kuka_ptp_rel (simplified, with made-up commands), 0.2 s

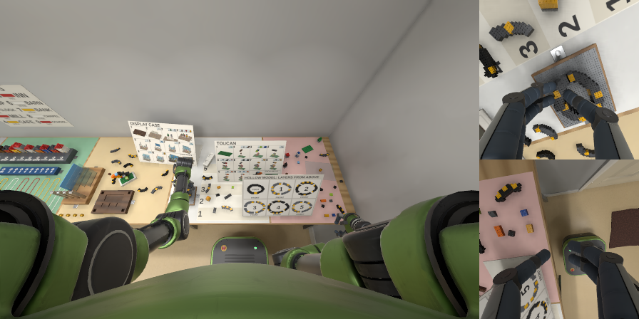R joints 76 -14 106 39 -80 104, 223 -501 133, 0 0 -100, -100 5 0, 26, tips 0 -22 145, 12 21 147, -12 21 147. L joints 9 11 65 -25 -106 -41, 450 324 51, 2 -1 -100, -86 52 -2, 11, tips 0 15 145, 12 -13 147, -12 -13 146. Torso joints 816. Base. Head 0 59. Camera 100 0 1006, 51 0 -86, 0 -100 0

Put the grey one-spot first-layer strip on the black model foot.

R: GRIP(25.7)
L: PTP_REL {A1 0.01, A2 0.49, A3 -1.24, A4 0.29, A5 0.46, A6 0.73}
L: GRIP(0.0)
